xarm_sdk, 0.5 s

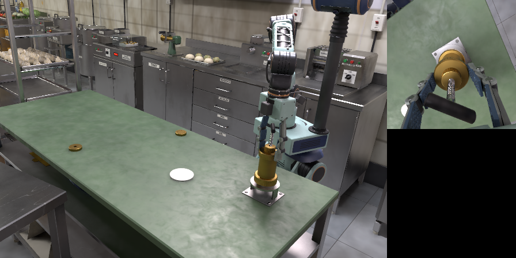R 404 379 170, 0 -1 -100, -9 100 -1, 67. Base. Camera 1075 1136 644, -42 -82 -39, -90 44 4
arm.set_servo_cartesian([404.3, 378.9, 170.4, -179.4, -0.1, -174.8])
arm.set_gripper_position(413)
base.move(0.0, 0.0, 0.0)

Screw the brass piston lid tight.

arm.set_servo_cartesian([404.1, 379.9, 170.4, -179.9, 0.6, -239.0])
arm.set_gripper_position(341)
base.move(0.1, 0.0, 0.0)
